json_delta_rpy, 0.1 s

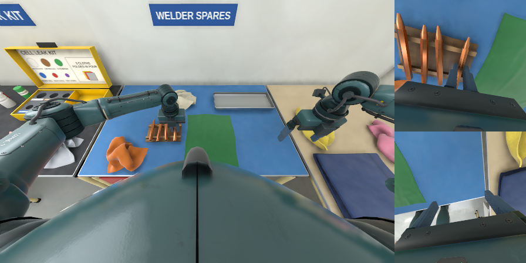R 360 -362 953, 0 0 -100, -1 -100 0, 110. L 487 107 832, 1 0 -100, 3 -100 0, 13. Base. Head 0 54. Camera 102 0 1350, 58 0 -81, 0 -100 0

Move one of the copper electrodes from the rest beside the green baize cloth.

{"left": {"position": {"x": 0.1, "y": -0.7, "z": 5.3}, "rotation": {"roll": 0.0, "pitch": 0.0, "yaw": -0.3}, "grip": 0.00}}
